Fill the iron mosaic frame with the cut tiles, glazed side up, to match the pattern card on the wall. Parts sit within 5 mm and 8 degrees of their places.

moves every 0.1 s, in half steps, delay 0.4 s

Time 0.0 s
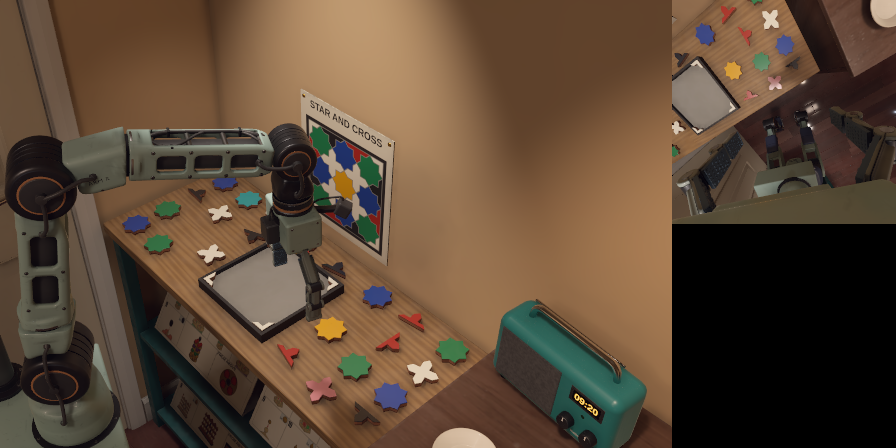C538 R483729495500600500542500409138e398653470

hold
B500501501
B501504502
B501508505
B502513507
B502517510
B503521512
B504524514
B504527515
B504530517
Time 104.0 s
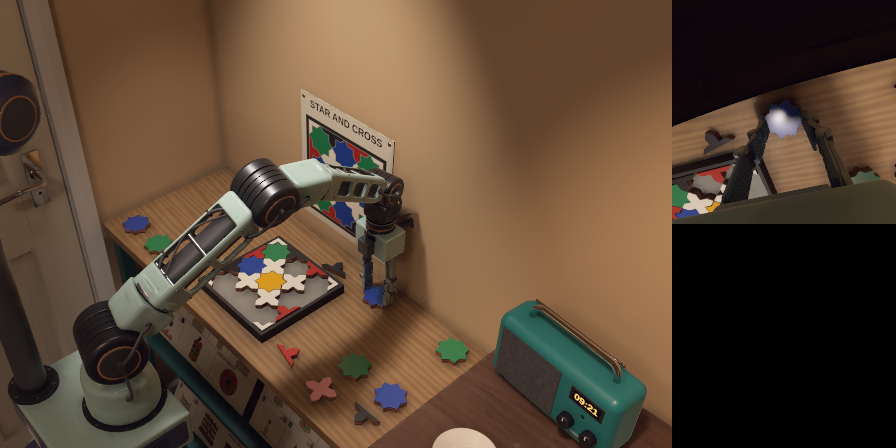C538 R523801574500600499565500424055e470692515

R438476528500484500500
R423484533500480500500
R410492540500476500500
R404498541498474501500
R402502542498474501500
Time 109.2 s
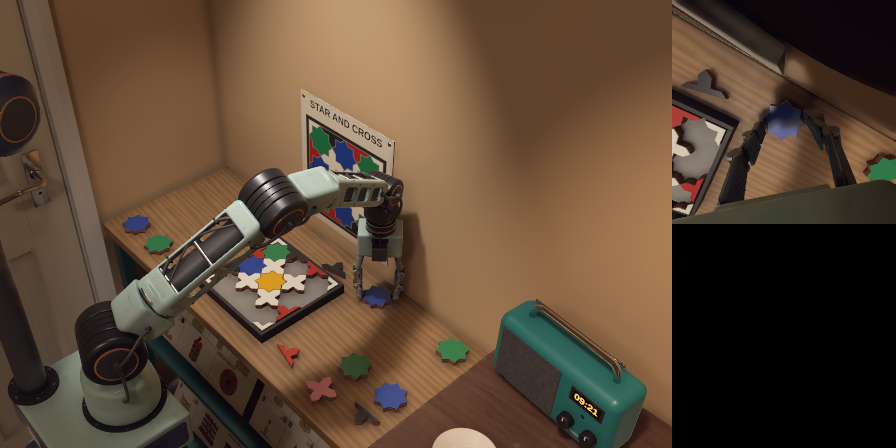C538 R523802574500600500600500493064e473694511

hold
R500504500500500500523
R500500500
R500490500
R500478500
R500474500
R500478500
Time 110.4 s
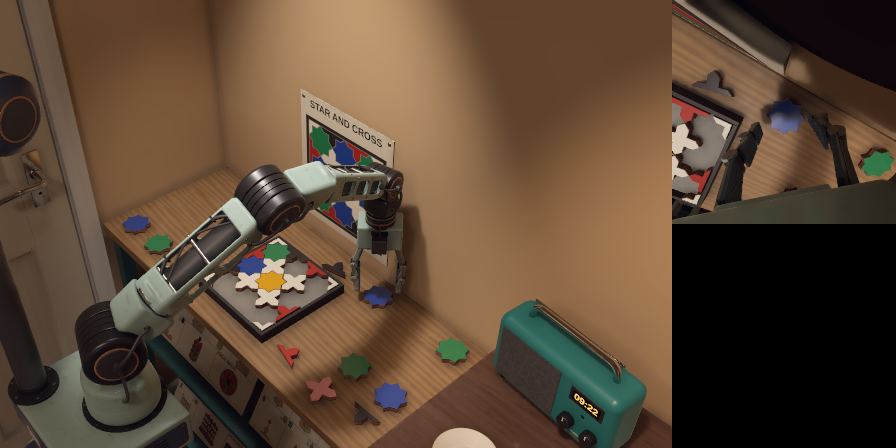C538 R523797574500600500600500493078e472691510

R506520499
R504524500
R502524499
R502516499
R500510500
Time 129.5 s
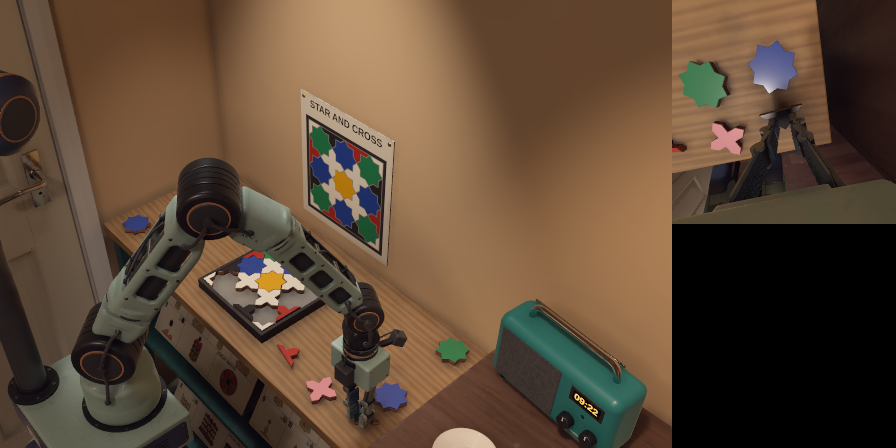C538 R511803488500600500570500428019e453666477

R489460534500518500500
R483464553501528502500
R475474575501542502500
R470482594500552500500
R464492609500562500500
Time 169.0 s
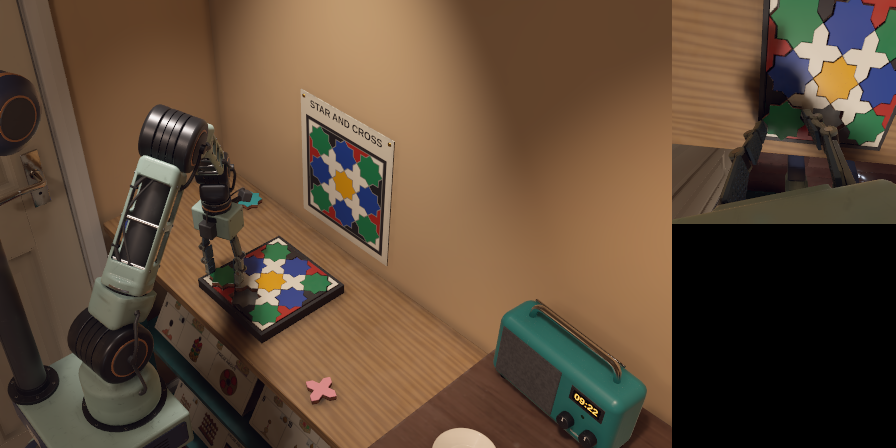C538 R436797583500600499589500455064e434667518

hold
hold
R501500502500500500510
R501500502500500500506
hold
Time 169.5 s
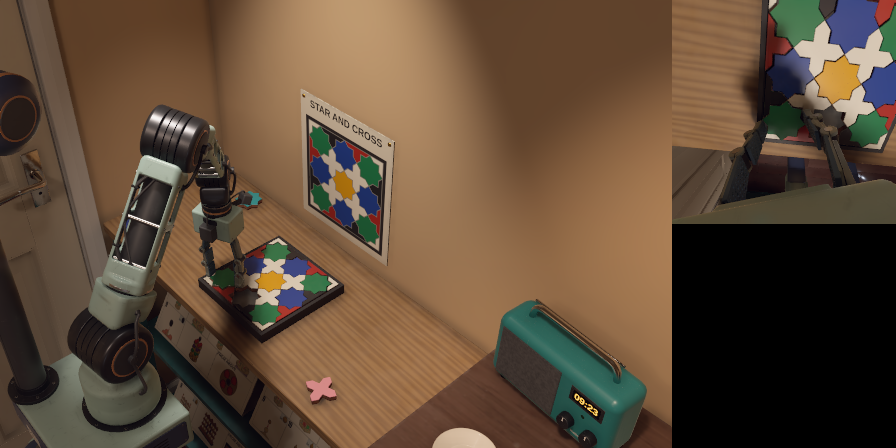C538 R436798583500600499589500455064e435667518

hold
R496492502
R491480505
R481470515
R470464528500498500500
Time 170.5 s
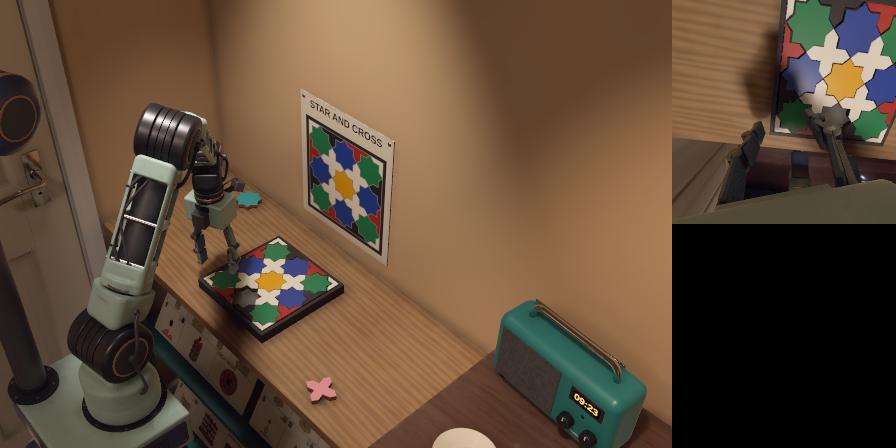C538 R429790589500600500590500457072e431666519

R408500582501496502500e476544564
R410500581503496501500e467546564
R410500581503496501503
R413504578503496501500
R414508579503496501500
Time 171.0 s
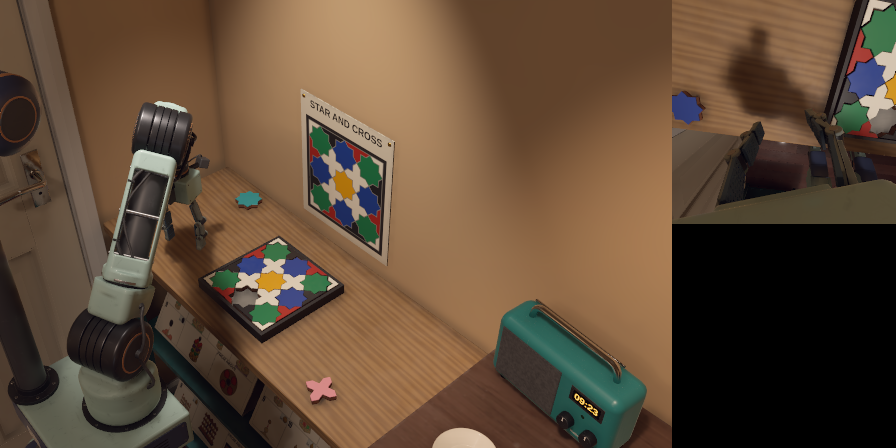C538 R408790608500600499591499460074e426673532

R421512573501496502500
R434516562
R448518547503498501500
R467518532
R483514519
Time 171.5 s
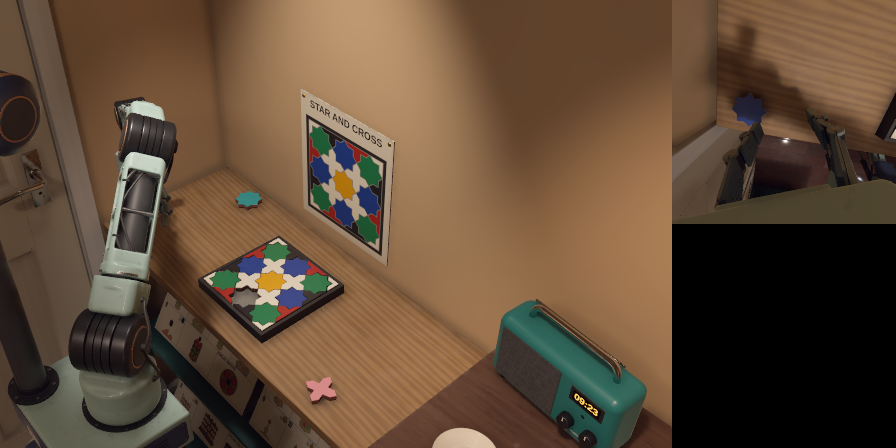C538 R382792631500600499593499463077e411693553

R490510510
R496506505
hold
hold
hold
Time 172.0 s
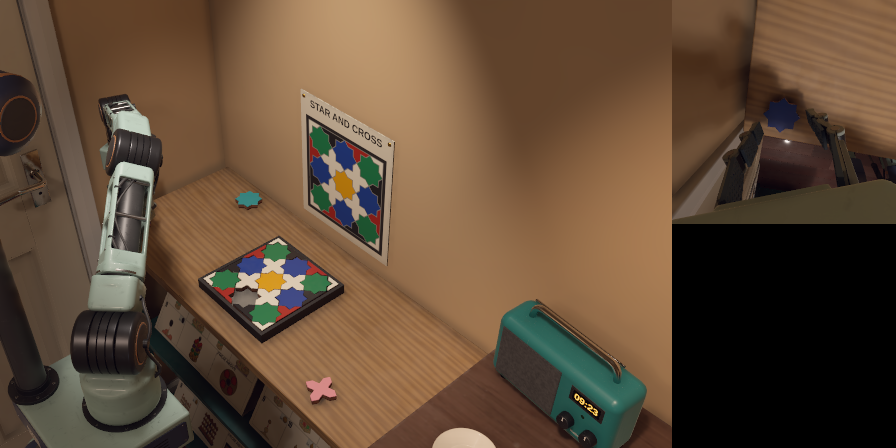C538 R373796639500600499593500464077e404703559

R499510498500498500500
R499522498
R499526498
R499524498
R499520498
R500512500
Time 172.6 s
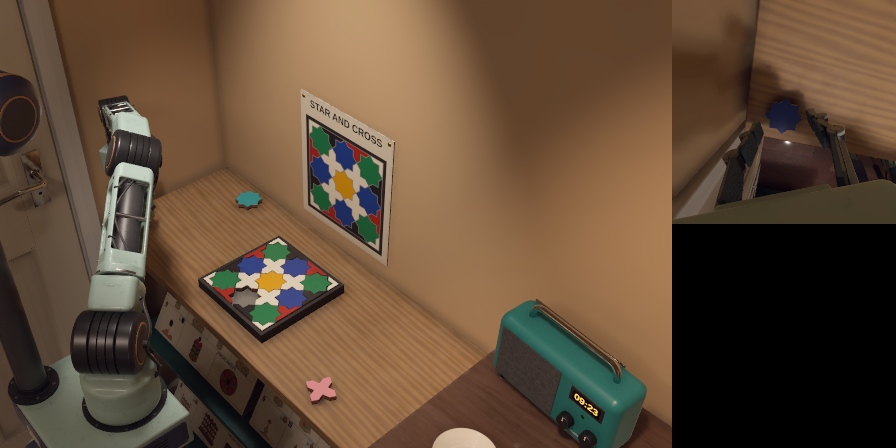C538 R373797639500600500594500465077e404703559

hold
R500500500500500500478
R500500500
hold
hold
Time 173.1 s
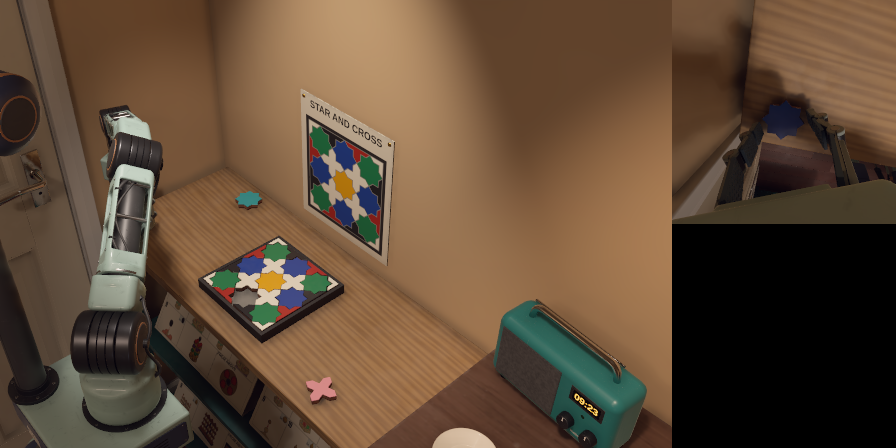C538 R373803639500600500594500465077e404705560

R498502501
R498494501
R499480498
R504464495
R512458489
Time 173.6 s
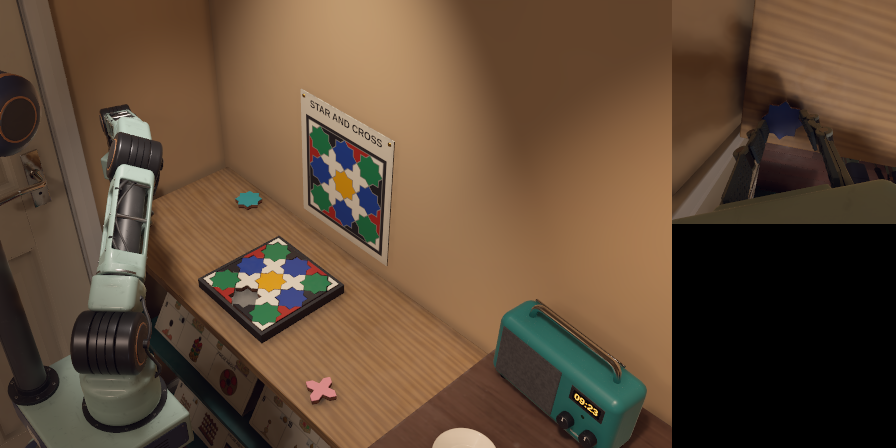C538 R373802639500600500594500465055e404705560

R526460477
R541466462
R559472445500502500500e551434456
R572480431e559432445
R586488421500504500500
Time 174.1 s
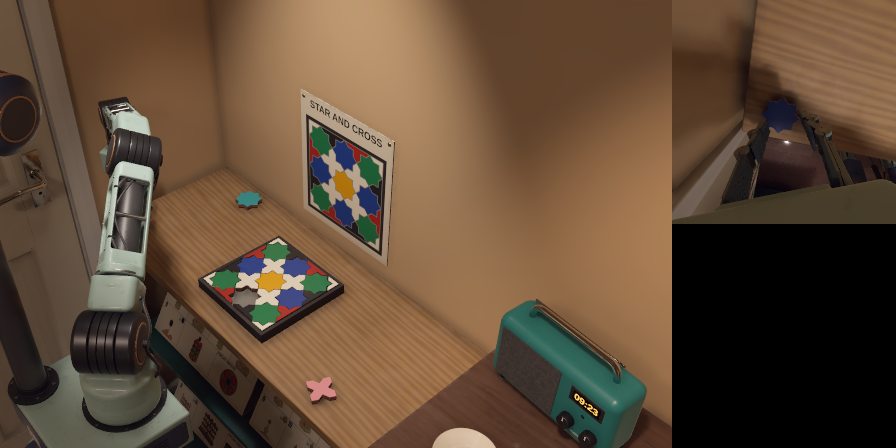C538 R375794637500600500594500465055e406698557

R590496414
R593500412497504499500
R594502414
R595502411497504499500
R591500413
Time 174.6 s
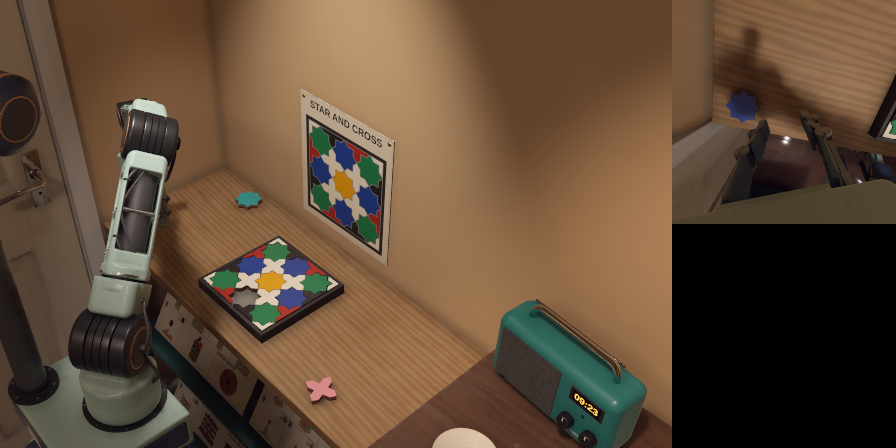C538 R391789622500600501593500463055e418683544

R592500415497502499500
R594502414497504499500e527472437
R591502416497504499500
R586504421497502499500
R575510429497502499500
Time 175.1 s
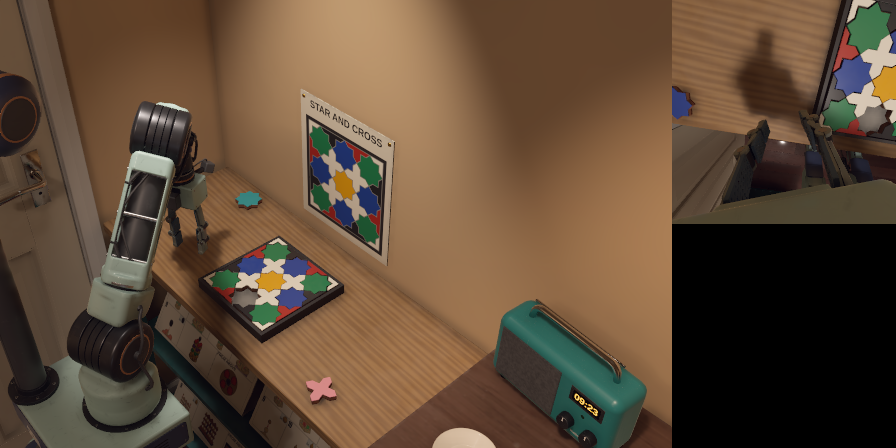C538 R417789598500600501592501460055e428669525

R561516441
R544518460499502498500
R529516475
R516512487
R506508494
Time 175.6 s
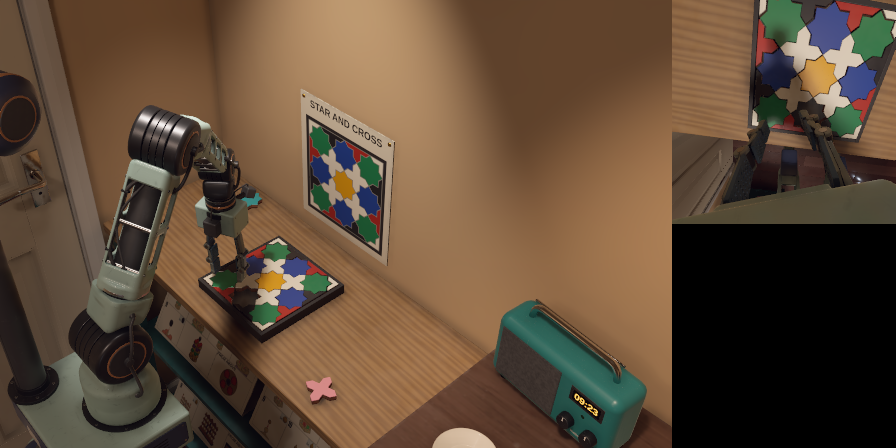C538 R441790576500600500591501458055e433662509

hold
R500502500
hold
hold
R494490506
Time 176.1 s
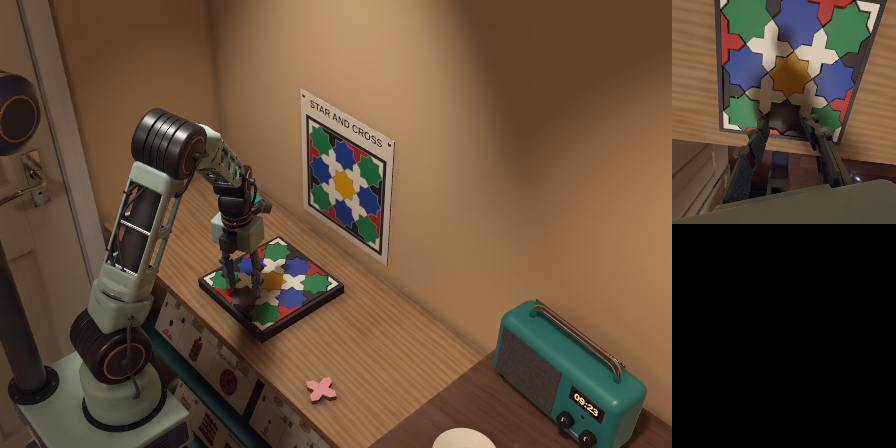C538 R449794569500600500590500457055e435662507

R486484512500500500503
R472488524
R459496538500500500505
R443500554
R427500567500498500503
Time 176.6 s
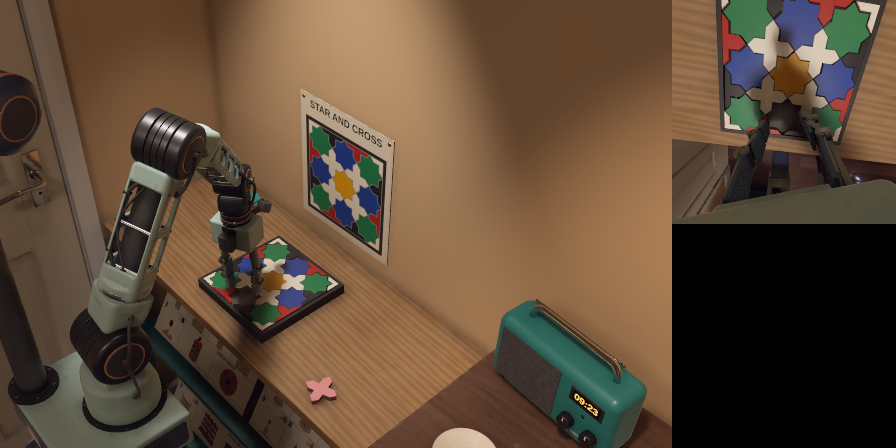C538 R448792570500600500590500457055e435662507

R415500581
R407500588501498502503
R407498588501498502500
R405498589501498502503e480538568
R405500589e476542568
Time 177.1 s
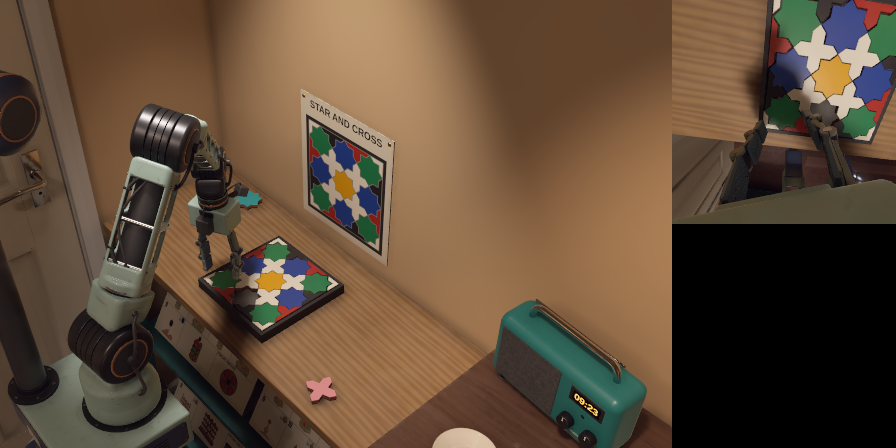C538 R433791584501600500591499458064e432664514

R405500589503498501503e467546568
R405498589
R407498588503498501503
R409500587
R415504581501498502503
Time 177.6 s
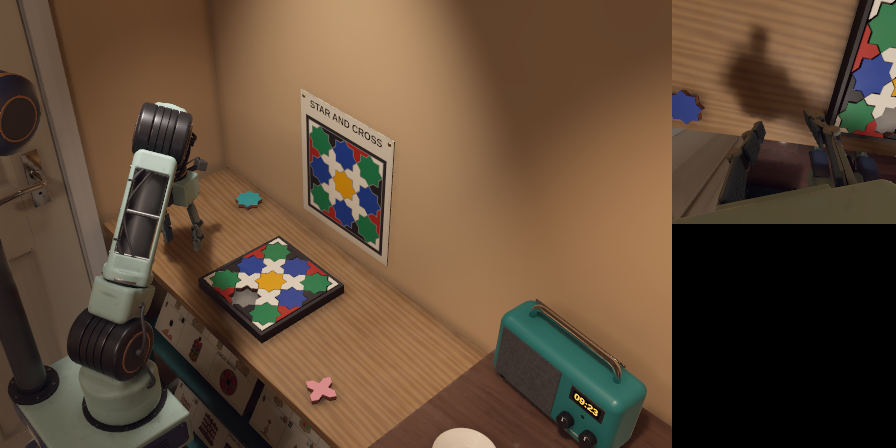C538 R407791608500600499591499459071e426674533

R426510573
R440516561
R457518542
R472516527
R487512514
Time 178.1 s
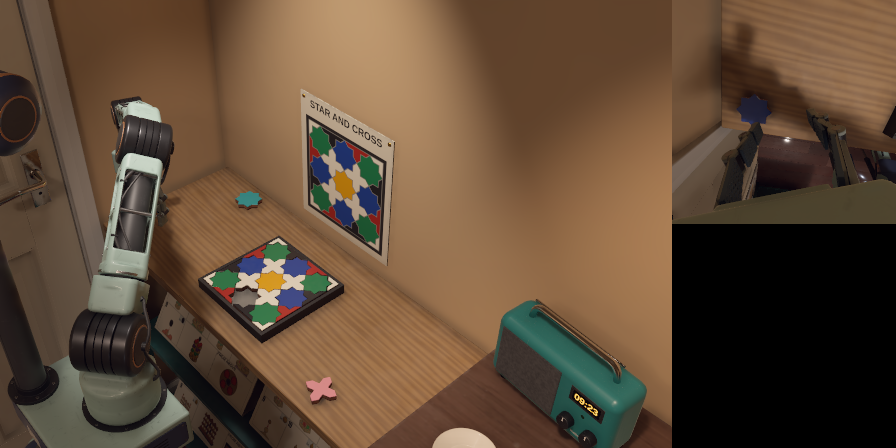C538 R380792633500600498592499461078e409695555

R495508507
hold
hold
hold
R499512498
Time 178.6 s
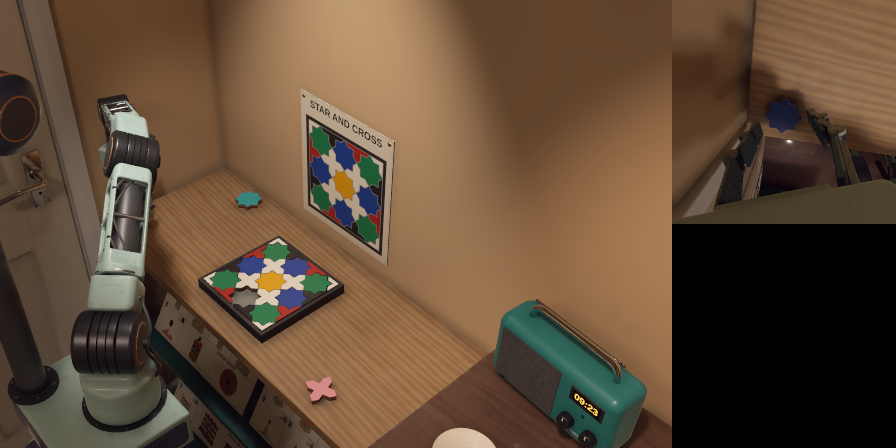C538 R373796640500600499592499461078e403704560

R499526498500498500500
R499532498
R499528498
R500518500
R500512500
R500506500
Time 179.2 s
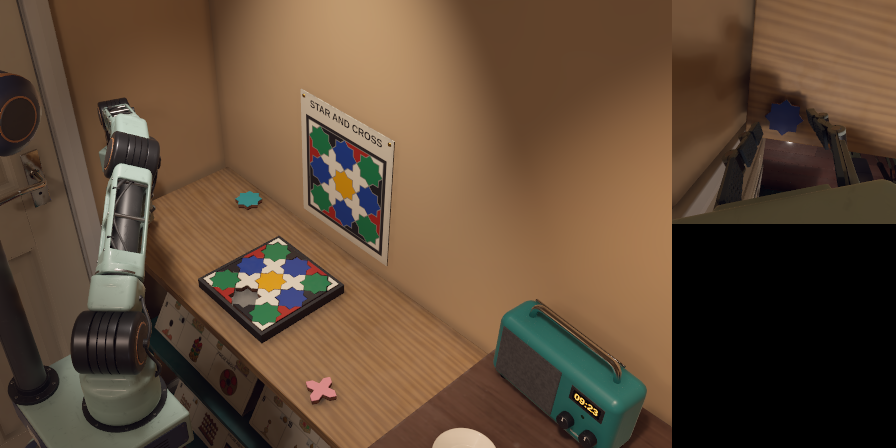C538 R373800639500600499592500462078e403705560

hold
R500500500500500500477
hold
hold
hold
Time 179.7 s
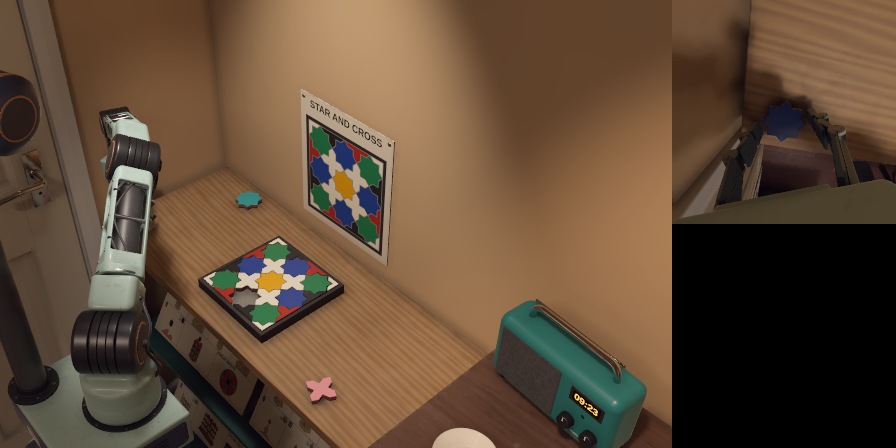C538 R372804639500600499592500462078e403706561

hold
hold
R500488500
R502474499
R506462494
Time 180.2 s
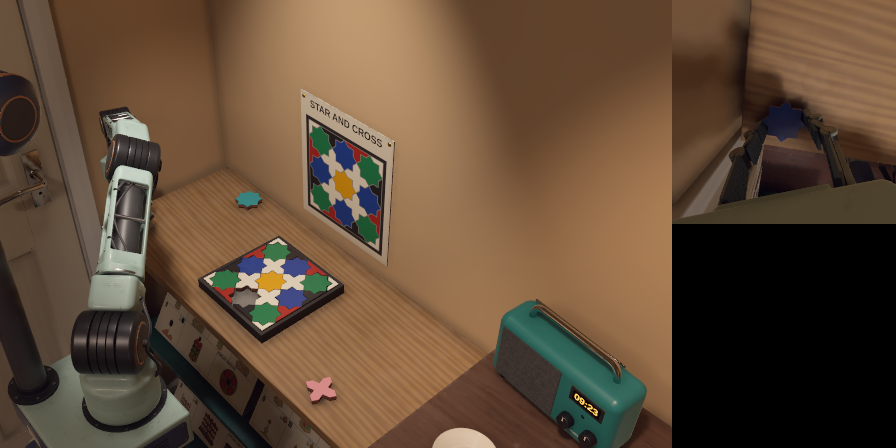C538 R373804639500600500592500462064e403706561

R512456489
R525458475e529456477
R541464462e542444468
R559472445500502500500e549436457
R573478433
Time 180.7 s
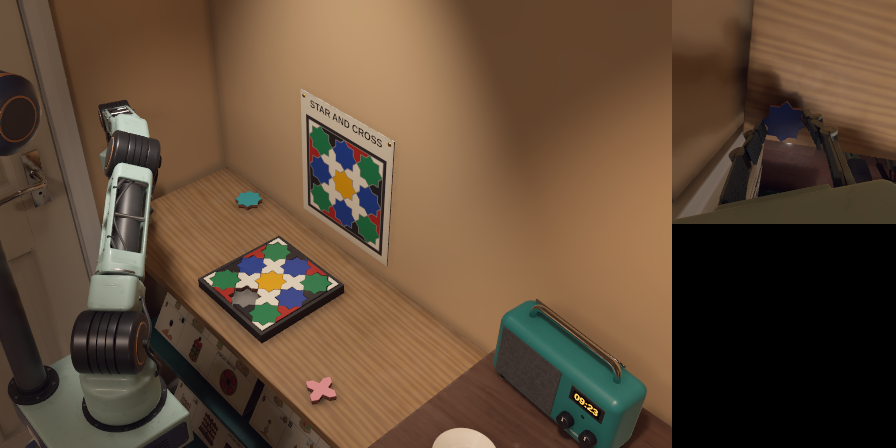C538 R374797638500600500592500462064e404702559

R586486421
R591494413497502499500
R594500409
R595500411497502499500
R592500415
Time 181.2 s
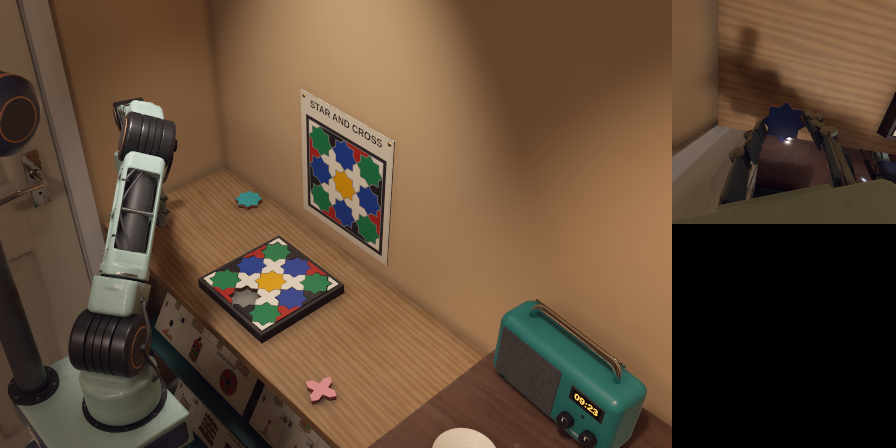C538 R388790625500600501592500461064e415687549

R594502414497502499500
R593500412
R593500412497502499500e527470433
R594500414e524474436
R588504420499502498500e518478445
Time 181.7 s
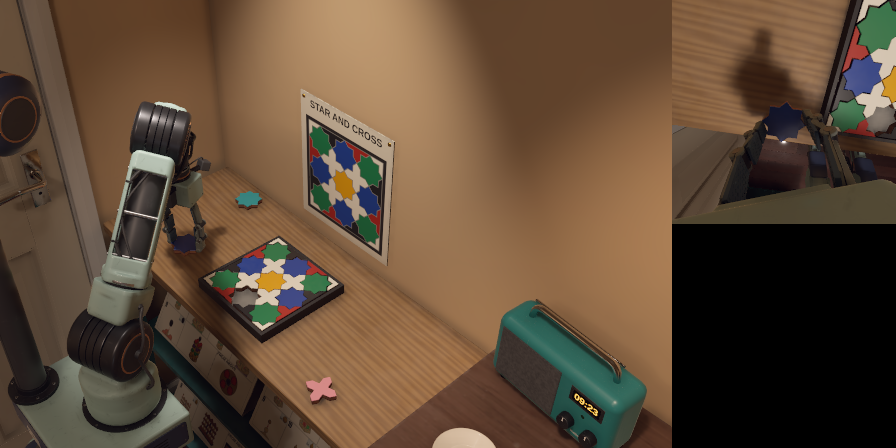C538 R414790601500600500591500459064e426671529

R575510429499502498500e513486457
R563516440497502499500
R544516460
R528516476
R514512488
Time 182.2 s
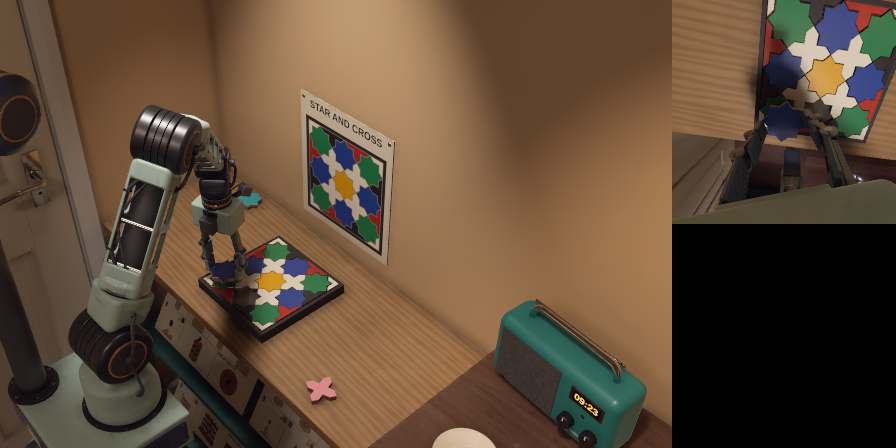C538 R439790578500600501591500458064e433663511

R506508494
R504504498
hold
hold
hold
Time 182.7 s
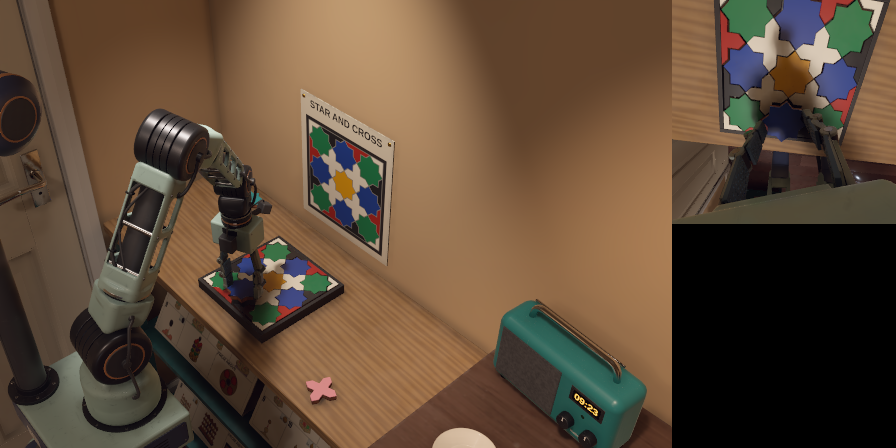C538 R448794569500600499590500457064e436663507

R500502500
R500504500500502500500
R500508500
R500510500
R498510501
R498508501
R500504500
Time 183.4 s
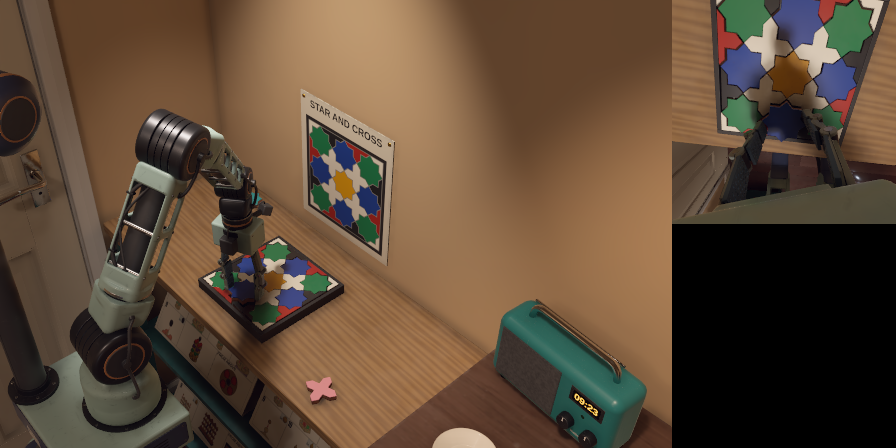C538 R449795569500600499590500457064e436663508

R499502498
hold
R500500500
hold
hold
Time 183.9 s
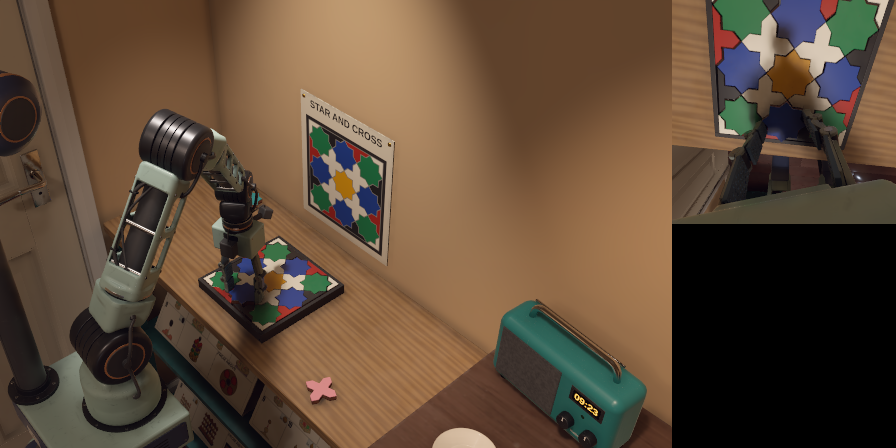C538 R448797569500600499590500456064e437664509

R500500500502500499510
R500500500502500499507
R500500500500500500500
hold
R500498500
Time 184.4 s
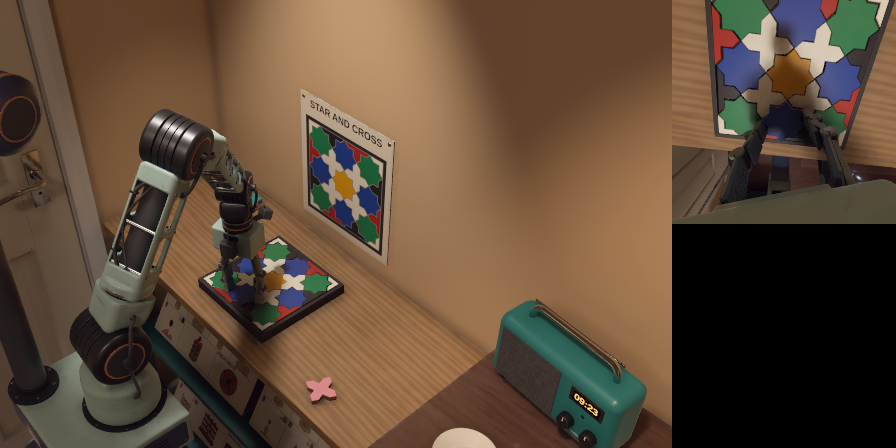C538 R448798569500600499590500456064e437664509

R500486500
R502468499500500500516
R506446503
R514426508500500500533
R521416513
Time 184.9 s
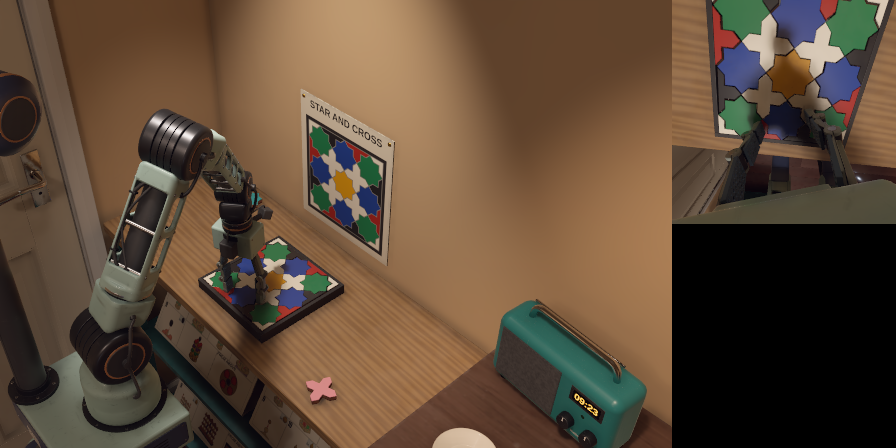C538 R449796569500600500590500456071e436663508

R528414517498500501528
R530418518
R528428519
R522448515
R516468509
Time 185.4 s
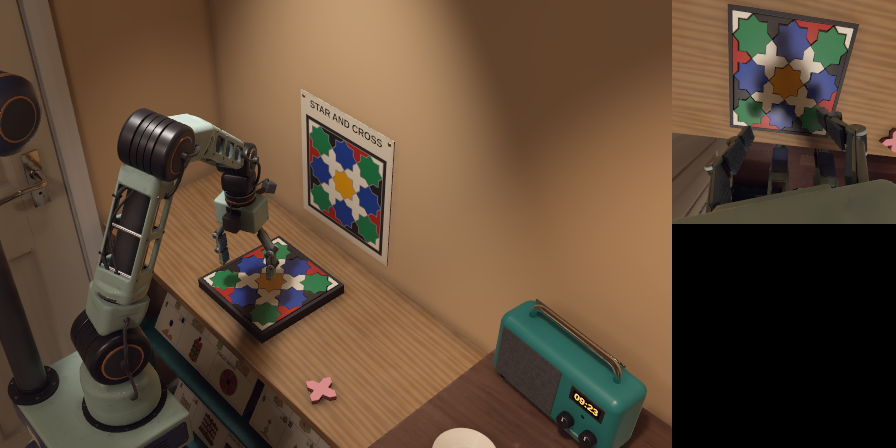C538 R452779572500600500590500456108e431659502

R508488502
hold
hold
hold
hold
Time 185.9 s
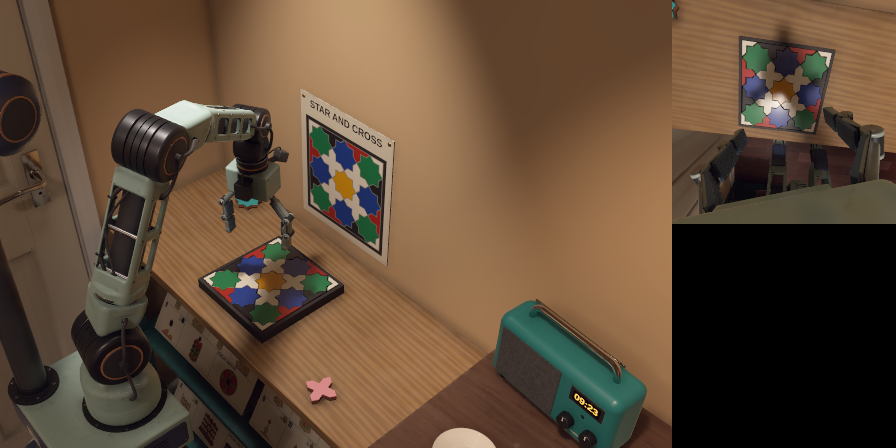C538 R458764575500600500590500456125e430658499

hold
hold
hold
hold
hold
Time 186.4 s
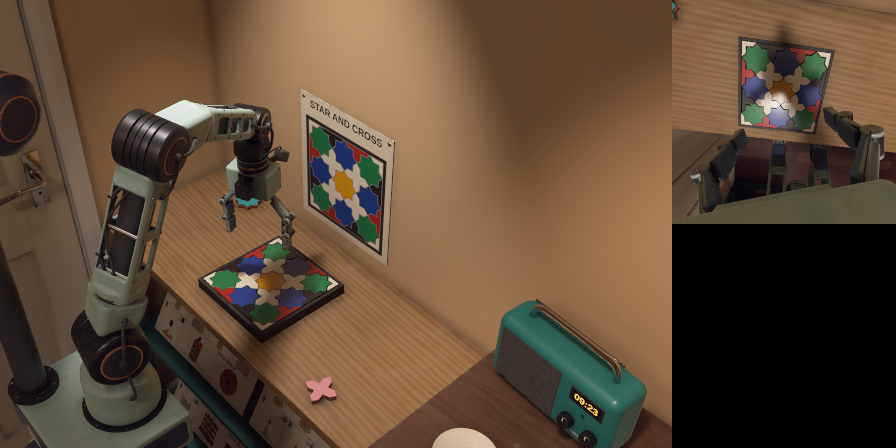C538 R458764575500600500590500456125e430658499

hold
hold
hold
hold
hold
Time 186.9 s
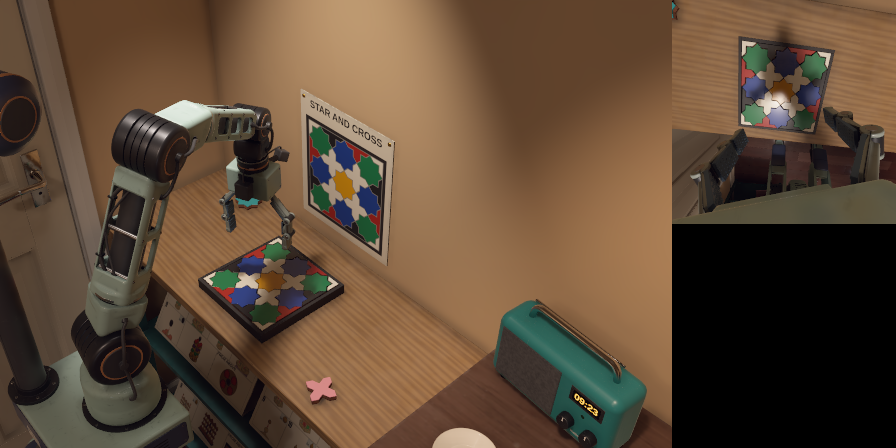C538 R458764575500600500590500456125e430658500

done
